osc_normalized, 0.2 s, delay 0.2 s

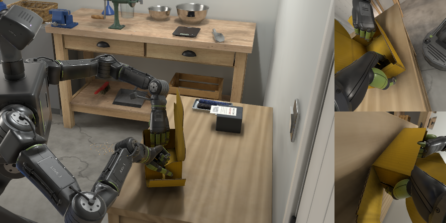R 514 -106 32, 75 -20 -63, 13 98 -16, 0, tips 13 38 124, 17 50 125, 6 46 63, -10 43 56, -22 42 51. L 486 106 28, -3 15 -99, 7 99 15, 30, tips 15 -33 124, 21 -77 125, 4 -77 125, -13 -75 122, -28 -69 109. Base. Camera 307 -1212 871, 15 87 -47, 99 -16 3

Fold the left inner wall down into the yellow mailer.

[0.000, 0.004, 0.001, 0.000, 0.000, 0.000, 1.00, 0.000, 0.000, 0.000, 0.000, 0.000, 0.000, 0.000, 0.000, 0.000, 0.000, 0.000, 0.000, 0.000, 0.000, 0.000, 0.003, -0.001, -0.001, -0.147, 0.006, 0.008, 1.00, 0.026, -0.141, -0.090, -0.006, 0.088, -0.025, 0.000, 0.043, -0.013, 0.006, 0.019, 0.000, 0.000, 0.000, 0.000, 0.000, 0.000, 0.000]
